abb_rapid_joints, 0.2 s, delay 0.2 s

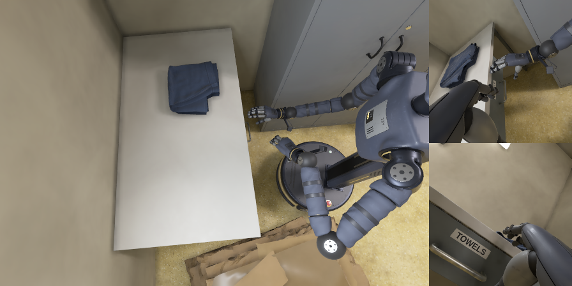R joints -2 5 -13 72 -9 31 13, 557 -116 750, 84 28 -47, 45 15 88, 96, tips 15 -16 122, 21 115 120, 4 114 123, -13 104 122, -28 104 103. L joints 56 54 -78 131 48 -55 24, 404 92 902, 5 -1 -100, -57 82 -4, 96, tips 15 12 123, 21 -106 124, 4 -106 125, -12 -107 122, -28 -104 102. Torso joints 712. Base. Camera 640 502 2025, 8 -32 -94, -98 -19 -2
T_ROB_R: MoveAbsJ [-2.5,5.4,-12.7,71.9,-8.7,31.3,13.1], vmax, fine, tool0;
T_ROB_R: g_MoveTo 96.0;
T_ROB_R: Set_thumb [15.0,-15.5,121.8];
T_ROB_R: Set_index [20.8,114.8,120.2];
T_ROB_R: Set_middle [4.4,114.0,122.9];
T_ROB_R: Set_ring [-12.7,103.8,122.2];
T_ROB_R: Set_little [-28.2,103.6,102.6];
T_ROB_L: MoveAbsJ [55.9,54.4,-78.0,131.1,47.5,-54.7,24.4], vmax, fine, tool0;
T_ROB_L: g_MoveTo 96.0;
T_ROB_L: Set_thumb [15.2,12.2,122.9];
T_ROB_L: Set_index [20.8,-105.8,124.2];
T_ROB_L: Set_middle [4.1,-106.2,125.1];
T_ROB_L: Set_ring [-12.4,-107.0,121.5];
T_ROB_L: Set_little [-28.2,-104.1,102.2];
Set_torso [712.1];
Set_base [0.0,0.0,0.0];

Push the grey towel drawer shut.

T_ROB_R: MoveAbsJ [-8.6,7.3,-12.4,80.0,-8.5,29.1,13.4], vmax, fine, tool0;
T_ROB_R: Set_thumb [15.1,-13.6,122.9];
T_ROB_R: Set_index [20.8,106.7,123.7];
T_ROB_R: Set_middle [4.4,107.1,125.2];
T_ROB_R: Set_ring [-12.7,107.1,121.7];
T_ROB_R: Set_little [-28.1,104.8,102.1];
T_ROB_L: MoveAbsJ [55.9,54.4,-78.0,131.2,47.4,-54.8,24.4], vmax, fine, tool0;
T_ROB_L: Set_thumb [15.3,12.3,122.9];
T_ROB_L: Set_index [20.8,-106.0,124.1];
T_ROB_L: Set_middle [4.1,-105.9,124.9];
T_ROB_L: Set_ring [-12.3,-107.2,121.5];
T_ROB_L: Set_little [-28.1,-104.1,102.1];
Set_base [-0.1,0.1,0.0];
